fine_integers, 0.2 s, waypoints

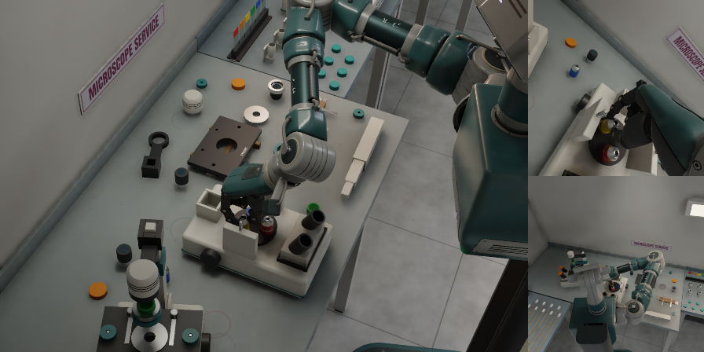R 455 -25 105, -2 -1 -100, 95 -30 -1, 3, tips 6 34 124, 25 58 125, 7 45 69, -10 42 62, -22 40 56. Base. Camera 385 862 1186, 3 -68 -73, -99 -9 5
45524,-2497,10485,25353,18519,-333,257,644,3355,12417,2506,5771,12484,667,4454,6915,-988,4199,6165,-2187,4030,5634,0,0,0

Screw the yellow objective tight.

45511,-2458,10421,25358,18519,-347,0,1996,4956,11762,1947,4428,11784,666,4450,6843,-989,4197,6169,-2088,4049,5558,-11,-16,2
